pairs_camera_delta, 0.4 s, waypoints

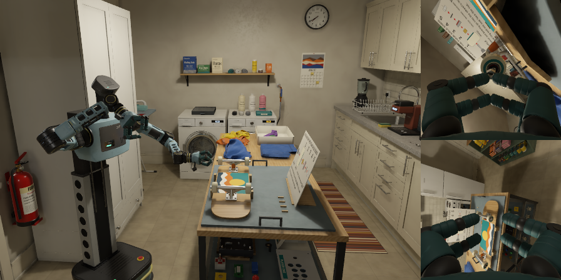R -302 -22 1401, 71 68 -20, -67 73 15, 30, tips 19 -23 109, 19 23 109, -19 23 109, -19 -23 109. L 20 114 1926, 100 1 -10, 7 55 83, 3, tips 19 10 109, 19 -10 109, -19 -6 107, -19 6 107. Base. Camera 738, -1 -96 -26

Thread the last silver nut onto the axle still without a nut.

R: position x=+0 y=+0 z=+0 rotation rx=+0.1 ry=+0.0 rz=+0.0 grip=+1 thumb thumb_x=+0 thumb_y=+0 thumb_z=+0 index index_x=+0 index_y=+0 index_z=+0 middle middle_x=+0 middle_y=+0 middle_z=+1 ring ring_x=+0 ring_y=+0 ring_z=+0 | L: position x=+12 y=-2 z=+6 rotation rx=-0.3 ry=-0.6 rz=+0.3 grip=-3 thumb thumb_x=+0 thumb_y=-4 thumb_z=-3 index index_x=+0 index_y=+8 index_z=-6 middle middle_x=+0 middle_y=+4 middle_z=-3 ring ring_x=+0 ring_y=-5 ring_z=-4 | base forward=+0 left=+0 turn_left=+0.0
